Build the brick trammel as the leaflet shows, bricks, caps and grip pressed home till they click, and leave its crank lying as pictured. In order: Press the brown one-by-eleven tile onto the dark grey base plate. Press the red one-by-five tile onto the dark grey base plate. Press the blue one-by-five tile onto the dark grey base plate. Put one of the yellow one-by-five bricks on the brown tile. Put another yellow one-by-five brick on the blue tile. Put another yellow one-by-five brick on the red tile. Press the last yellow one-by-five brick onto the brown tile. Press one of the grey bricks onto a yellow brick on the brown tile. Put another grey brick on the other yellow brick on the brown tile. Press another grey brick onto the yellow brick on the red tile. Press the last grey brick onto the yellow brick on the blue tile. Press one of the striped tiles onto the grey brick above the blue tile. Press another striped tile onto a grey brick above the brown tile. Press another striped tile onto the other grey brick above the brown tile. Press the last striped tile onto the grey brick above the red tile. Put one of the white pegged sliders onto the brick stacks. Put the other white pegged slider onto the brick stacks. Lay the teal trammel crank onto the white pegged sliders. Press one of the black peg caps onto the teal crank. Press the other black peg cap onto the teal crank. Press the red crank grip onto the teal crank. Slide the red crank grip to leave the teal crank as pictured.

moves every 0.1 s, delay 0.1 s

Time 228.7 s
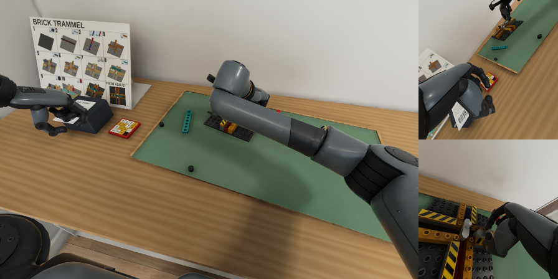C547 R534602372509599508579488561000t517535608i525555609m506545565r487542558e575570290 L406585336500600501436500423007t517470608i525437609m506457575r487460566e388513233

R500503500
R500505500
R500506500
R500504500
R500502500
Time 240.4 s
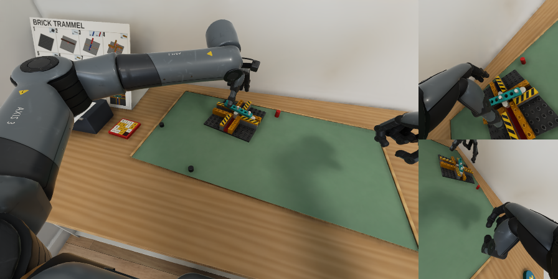C547 R606585317500600501480499598008t517529608i525563609m506544575r487540566e615517206 L522590383500600496451497413096t516513622i529394623m506393624r487460566e429545321

L487502498t500489502i499511501m500512500
L478503496500499500500t500489501i499515501m500512500
L471505494500498500500t500487500i499513500m500512500
L468506494501498500500t500488500i499512500m500512500
L467505494t500487500i499512500m500512500
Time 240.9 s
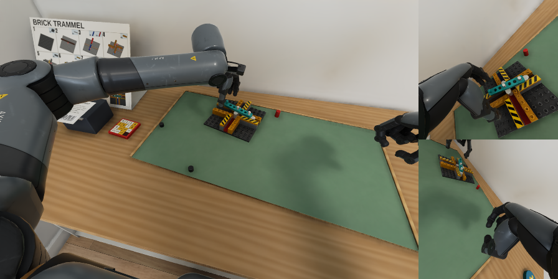C547 R606585317500600501480499598008t517529608i525563609m506544575r487540566e615517206 L512592381500600497453497412073t517499623i527410624m506409624r487460566e421546318

L467503494500499500500t500486500i499513500m500512500
L468501494500498500500t500487500i499512500m500512500
L467500494500498501500t500489500i499512500m500512500e475491483
L467500494500498501500t500491500i499511500m500512500
L467500494500498500500t500491500i500505500m500505500
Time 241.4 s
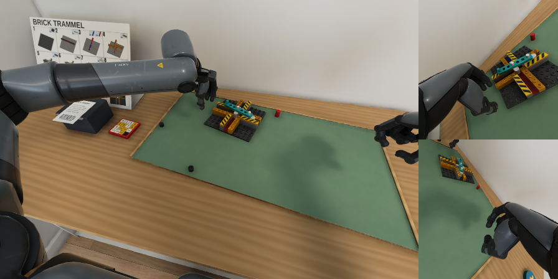C547 R606585317500600501480499598008t517529608i525563609m506544575r487540566e615517206 L493593378500600498455498411036t517480623i526429625m506427625r487460566e405544309

L467500493t500493500i500504500m500505500
L467500493500498500500t500497500
L467500494t500501500i500501500m500501500
L468500494501498500500t500497499i500503499m500502499
L468500494t500499500i500501500m500501500
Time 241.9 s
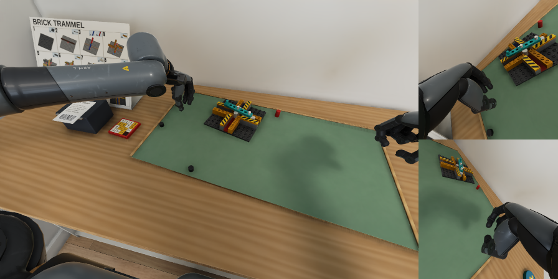C547 R606584317500600501480499598008t517529608i525563609m506544575r487540566e615517206 L475593374500600499458499409024t517474624i525434625m506434625r487460566e393540298

L467501494500498501500t500497500i500501500
L467503494500498501500t501495499i500502499m500503499r500500498
L469507494500498500500t500499500i500499500m500500501r500500501
L472514495500498500500t500501500m500499500r500500501
L478519496
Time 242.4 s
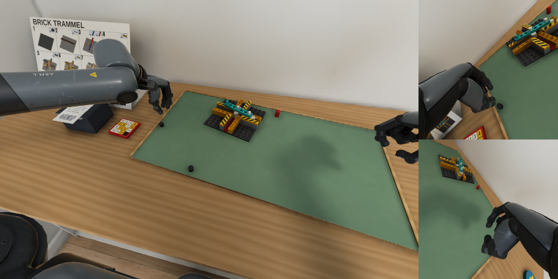C547 R606584317500600501480499598008t517529608i525563609m506544575r487540566e615517206 L457595371500600500462500408018t517470623i525436624m506436624r487460566e385536285

L487520498500499500500
L494515499501499500500
L498507500
hold
hold
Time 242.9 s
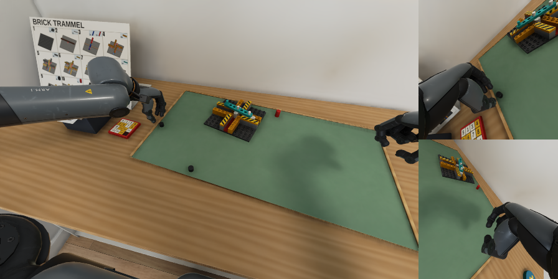C547 R606584317500600501480499598008t517529608i525563609m506544575r487540566e615517206 L452603370500600501463501407021t517472623i525435624m506434624r487460567e383535281

L505505498
L510509497
L509510497
L505509498
L502508499
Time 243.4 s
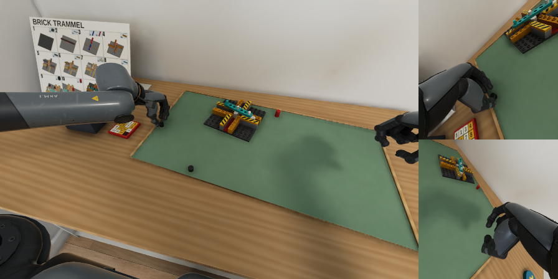C547 R606584317500600501480499598008t517529608i525563609m506544575r487540566e615517206 L455606369500600501463501407021t517472623i525435624m506434624r487460567e383537282

L500507500
L500505500
L500503500
hold
hold
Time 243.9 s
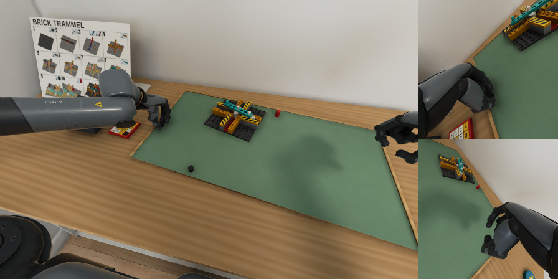C547 R606584317500600501480499598008t517529608i525563609m506544575r487540566e615517206 L455609369500600501463501407021t517472623i525435624m506434624r487460567e384539283

L500500500
hold
Lt500498500i500502500m500502500
Lt500496500i500504500m500505500
hold
Lt500497500i500504500m500505500
Lt500497500i500504500m500505500
Lt500497500i500504500m500505500
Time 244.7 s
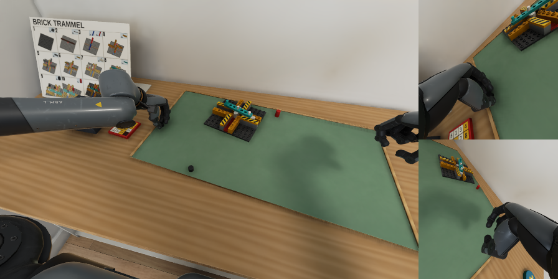C547 R606584317500600501480499598008t517529608i525563609m506544575r487540566e615517206 L455609369500600501463501407012t517468623i525439624m506439624r487460567e384539283

Lt500501500i500505500m500501500
Li500505500m500499500
Lt500497499i500501499m500502499
Lt501491498i500501499m500504498r500500497
Lt501493499i500499499m500503499
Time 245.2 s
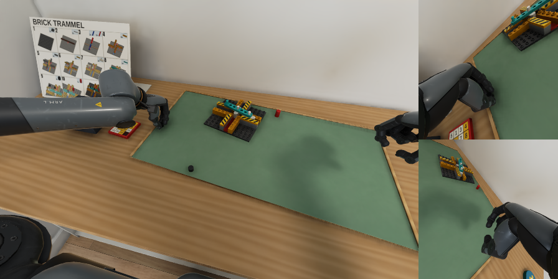C547 R606584317500600501480499598008t517529608i525563609m506544575r487540566e615517206 L455609369500600501463501407010t517469623i524443625m506441625r487460567e384539283

L500499500i500501500r500500497
L500496500i500502499m500503499r500500497
L500490500500501500500r500500497
L502483500500503500500t500495499r500500497
L509472501500508500500r500499497
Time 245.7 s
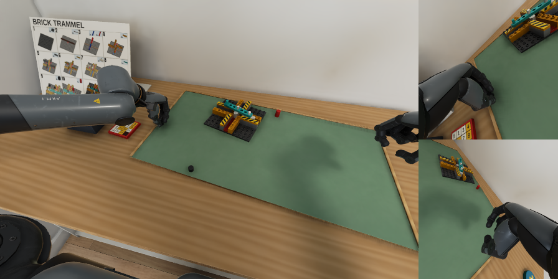C547 R606584317500600501480499598008t517529608i525563609m506544575r487540566e615517206 L456606369500600501462501408009t517467624i525442624m506442625r487460562e383538283

L519465503500512501500
L534470506499515501500e512498521
L548481508499518500500
L556491510500518500500
L558498510500518500500
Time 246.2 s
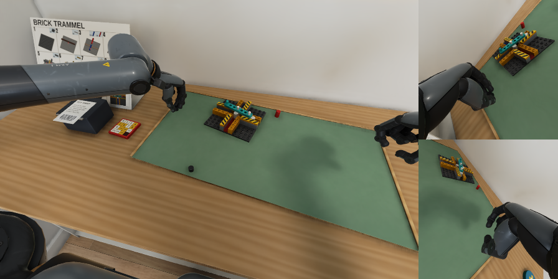C547 R606585317500600501480499598008t517529608i525563609m506544575r487540566e615517206 L473593372500600500439500421009t517467624i525442624m506442625r487459559e388537291

L558499510500518500500
L558499510500518500500t500494498m500504498r500499499e538510535
L557499510501518499500e542507532
L557500510501517499500t500493497i500503499r500499498e544509528
L552502509500516500500t500493498e546508524
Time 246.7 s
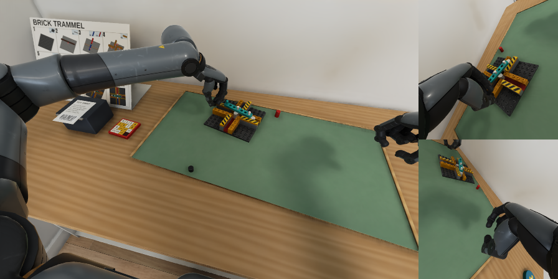C547 R606585317500600501480499598008t517529608i525563609m506544575r487540566e615517206 L505592378500600500415500447008t517466623i525442624m506442624r487458559e409544312

L545503508500514500500
L531505506501510499500
L517506503501506499500
L506505501
hold
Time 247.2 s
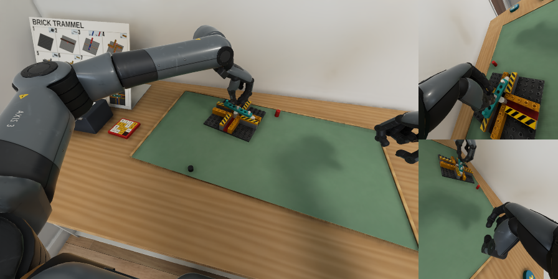C547 R606584317500600501480499598008t517529608i525563609m506544575r487540566e615517206 L523595381500600500407500464008t517466623i525442624m506442624r486458557e428547320

hold
hold
hold
L500502499
L500504498
L500504498
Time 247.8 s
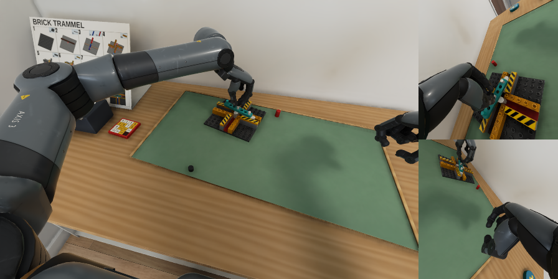C547 R606584317500600501480499598008t517529608i525563609m506544575r487540566e615517206 L524595381500600501407500464008t517466623i525442624m506442624r486458557e428548321

L500503499
L500502500
L500502500
L500503500
L501503500
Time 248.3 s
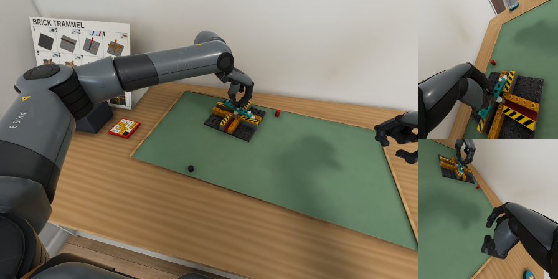C547 R606584317500600501480499598008t517529608i525563609m506544575r487540566e615517206 L524597380500600501407500464008t517466623i525442624m506442624r486458557e428549320

L500503500
L500502500
L500502500
L500502500
hold
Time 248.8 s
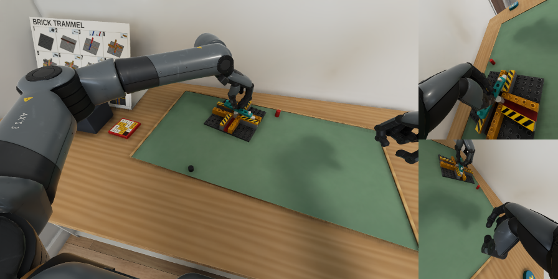C547 R606584317500600501480499598008t517529608i525563609m506544575r487540566e615517206 L524599380500600501407500464008t517466623i525442624m506442624r486458557e428550321

hold
Lt500496499i500502500m500503499r500500499
L500500500t500499500i500501500m500501500r500500499
Lt500501500i500499500m500499500r500500501
L500499500t500501500i500498500m500498500r500500501
L500498500t500502500i500497500m500498500
L500496500t500502500i500497500m500497500
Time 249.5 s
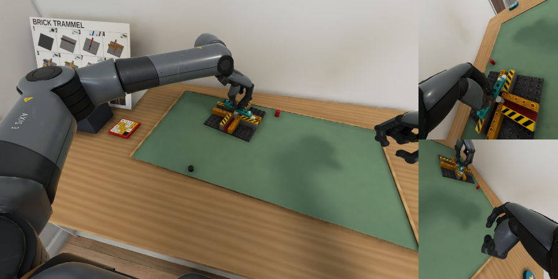C547 R606584317500600501480499598008t517529608i525563609m506544575r487540566e615517206 L524599380500600501407500464011t517468623i525441624m506440625r486458558e428550321

L501491501t500504500i500497500m500497500
L503488502t500502500i500497500m500496500r500501503
L510492506t500502500i500497500r500501505
L515498509m500498500r500501505
L511501507i500498500r500501505
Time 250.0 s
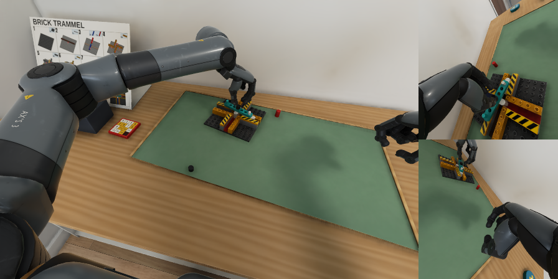C547 R606584317500600501480499598008t517529608i525563609m506544575r487540566e615517206 L526595382500600501407500464019t517471623i525436624m506436625r487458560e431548321

R500500500 Lr500501504
Lr500501503
Lr500500502
Lr500500501
hold
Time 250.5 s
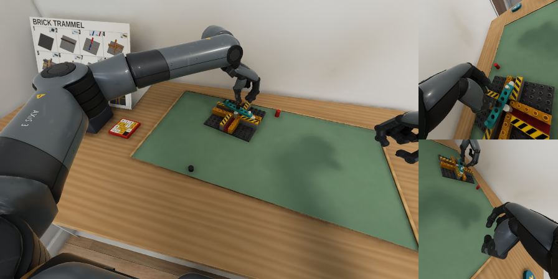C547 R606584317500600501480499598008t517529608i525563609m506544575r487540566e615517206 L529595384500600501407500464020t517472623i525435624m506435625r487460566e434549322

L500504500
L499511500
L498516500
L497522500499500500500e497507499
L497525501e497508499
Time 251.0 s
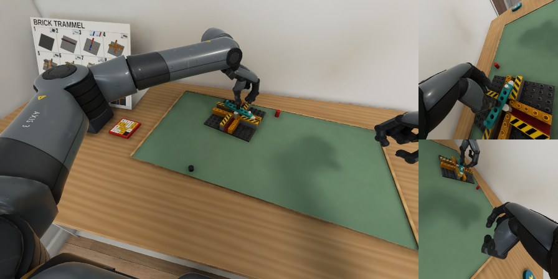C547 R606584317500600501480499598008t517529608i525563609m506544575r487540566e615517207 L529596384500600502407501464019t517471623i525435624m506435625r487460566e434550323

R501502503499500500500 L498525502t500502501e499507500
Lt500504502
hold
Lt499505502
R501502505 Lt499506502
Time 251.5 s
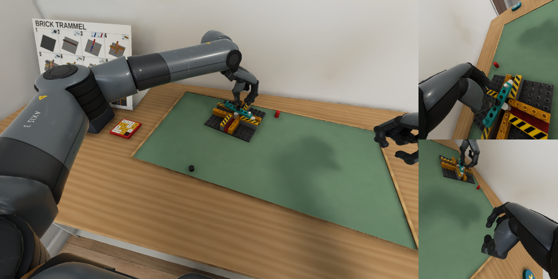C547 R607585317500600501480499598008t517529608i525563609m506544575r487540566e615517207 L528597385500600501407501464018t517469622i525435624m506435625r487460566e435550323

hold
Lt499507503
L499518501
L499505501t499507503
L497497498500501499500t500508502
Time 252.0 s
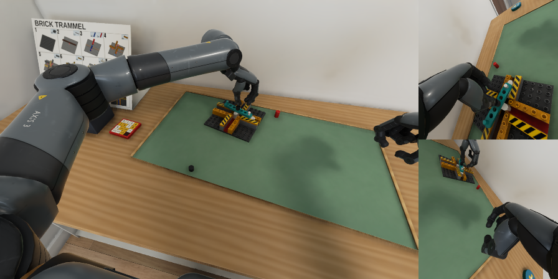C547 R606585317500600501480499598008t517529608i525563609m506544575r487540566e615517207 L528597384500600501407500464018t516469624i525435624m506435625r487460566e435549323

L492494492500503499500t500508501
L484492479500507499500
L474493465501512499500t500498499
L467497456500516500500t501495498e455495483
L462499451500518500500
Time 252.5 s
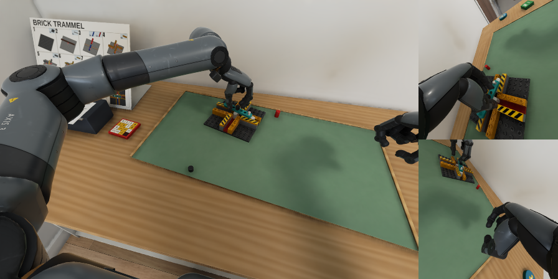C547 R606585317500600501480499598008t517529608i525563609m506544575r487540566e615517206 L519594372500600501403501477025t516476625i525435624m506435625r487460566e424548319

L461500448499518500500
L461500447499518501500t500499500
L460500447499519501500e461491470
L460500447499519500500e464488467
L463506450499519500500e469488467
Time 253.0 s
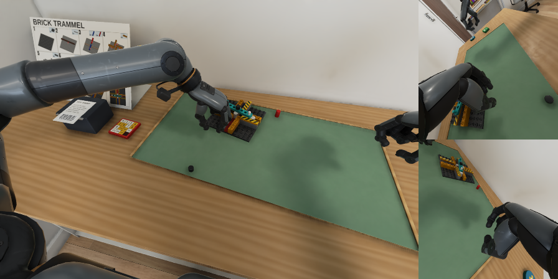C547 R606584317500600501480499598008t517529608i525563609m506544575r487540566e615518206 L498593344501600502401501511021t517472624i525435624m506435625r487460566e400545305

L467515455499518501500
R500500500 L475520466499514501500
L486521482499510501500
L494517493498506500500
L499508498499503500500
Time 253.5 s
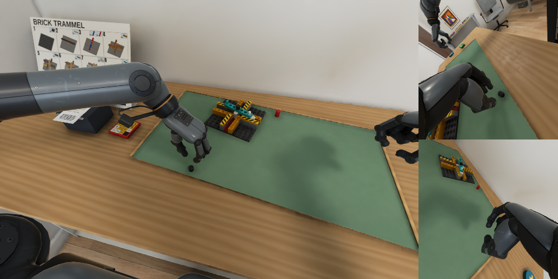C547 R606584317500600501480499598008t517529608i525563609m506544575r487540566e615517206 L485601326501600501407500536021t517472624i525435624m506435625r487460566e388541292

L500502500
hold
hold
L500505494
L499510489
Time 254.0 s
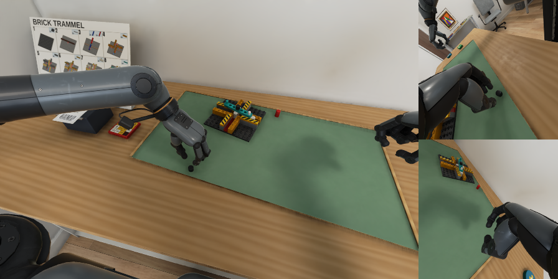C547 R606584317500600501480499598008t517529608i525563609m506544575r487540566e615517206 L485603326501600501407500537021t517472624i525435624m506435625r487460566e388542292

L499510490
L499509494
L500508497499500500500
L500507499
L500506500
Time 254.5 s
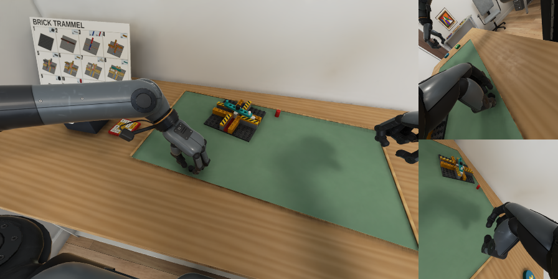C547 R606584317500600501480499598008t517529608i525563609m506544575r487540566e615517206 L485608322501600500407501537021t517472624i525435624m506435625r487460566e387543291

L500504500
hold
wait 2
Lt500495500i500504500m500505500
L500501500
Lt500495500i500504500m500505500
